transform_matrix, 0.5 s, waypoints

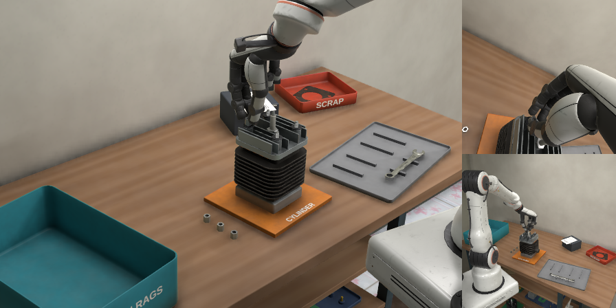R 529 224 214, 0 -1 -100, 100 -4 0, 8, tips 21 52 177, 34 82 179, 9 80 178, -14 57 94, -30 55 85. Base. Camera -661 964 904, 75 -44 -49, -49 -87 2
matrix: 0.044 0.999 0.000 0.529 0.999 -0.044 -0.006 0.224 -0.006 0.000 -1.000 0.214; gripper: 0.008; thumb: 0.021 0.052 0.177; index: 0.034 0.082 0.179; middle: 0.009 0.080 0.178; ring: -0.014 0.057 0.094; little: -0.030 0.055 0.085
base: 0.000 0.000 0.000

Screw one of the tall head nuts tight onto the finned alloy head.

matrix: 0.006 1.000 0.005 0.529 1.000 -0.006 0.004 0.225 0.004 0.005 -1.000 0.206; gripper: 0.000; thumb: 0.022 0.064 0.174; index: 0.033 0.075 0.177; middle: 0.008 0.074 0.176; ring: -0.015 0.057 0.090; little: -0.029 0.056 0.081
